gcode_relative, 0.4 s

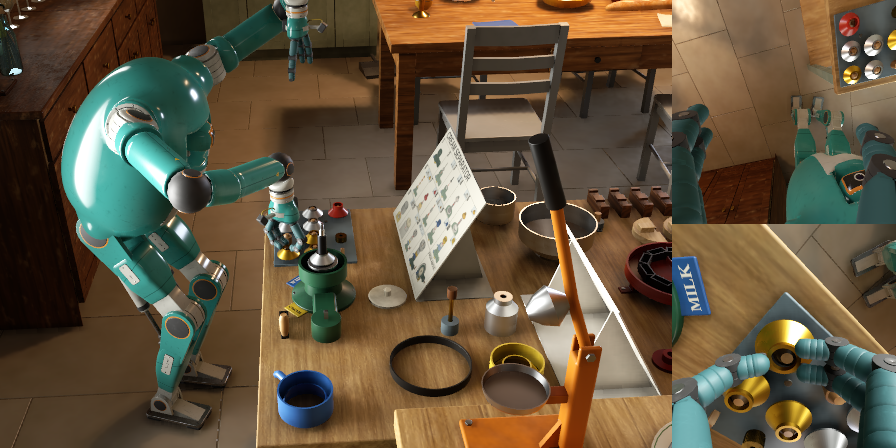R 450 -188 774, 5 -2 -100, -88 47 -5, 20, tips 0 -20 129, 12 17 131, -12 18 131. L 375 229 1114, 0 0 -100, 0 -100 0, 126, tips 0 75 145, 12 -74 147, -12 -74 147. Base. Camera 997 -1829 1871, -21 83 -51, 97 24 -2

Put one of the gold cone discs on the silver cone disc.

T1 G91 G1 X5.7 Y-5.1 Z34.6 A0.2 B0.2 C-1.2 S5.4
T1 M100 (thumb) 0.0 1.0 -0.5
T1 M100 (index) 0.0 -1.0 -0.2
T1 M100 (middle) 0.0 -1.6 -0.1
